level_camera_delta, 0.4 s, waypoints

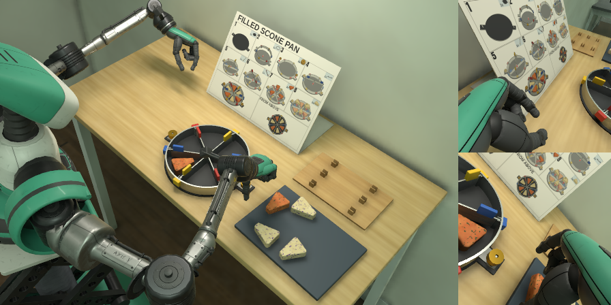R 91 1055 831, 11 99 1, 55 -7 83, 61, tips 15 -5 125, 15 98 126, 7 43 74, -10 40 65, -21 39 59. L -126 1020 1298, 4 74 -68, -100 -2 -8, 9, tips 15 -30 124, 16 -64 125, 6 -43 74, -10 -40 66, -21 -39 60. Base. Camera 2002, 1 75 67, 100 -1 0

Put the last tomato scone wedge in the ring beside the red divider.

R552508472506524506499t500500500i500500500m500500499r500500499l499500500 L500500500500500500501t500501500i500500500m500500500r500500500l500500500 B500500500
